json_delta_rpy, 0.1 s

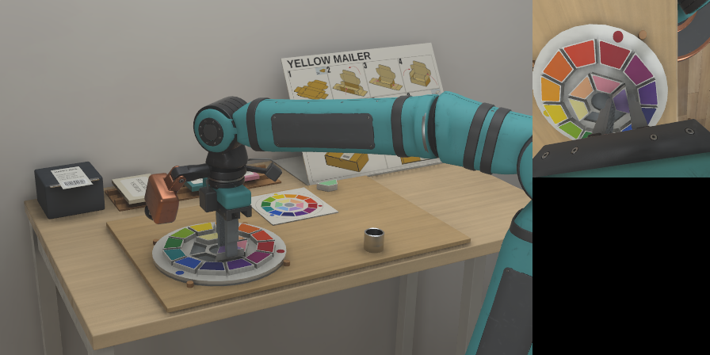R 305 353 46, 0 0 -100, -94 -35 0, 24. Camera -981 401 667, 93 -8 -36, -9 -100 0

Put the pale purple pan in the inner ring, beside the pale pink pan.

{"arm": {"position": {"x": 0.0, "y": -0.2, "z": -2.4}, "grip": 0.00}}
